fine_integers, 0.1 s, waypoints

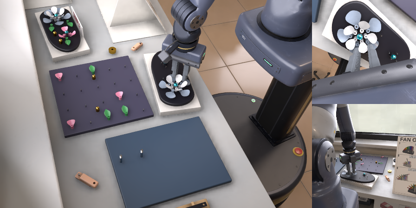R 411 -9 61, -4 -2 -100, 62 -78 -1, 19. Base. Camera 863 580 815, -35 -53 -77, -88 47 7
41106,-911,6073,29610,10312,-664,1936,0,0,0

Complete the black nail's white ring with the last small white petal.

41113,-907,5955,29524,10354,-585,93,32,55,-1
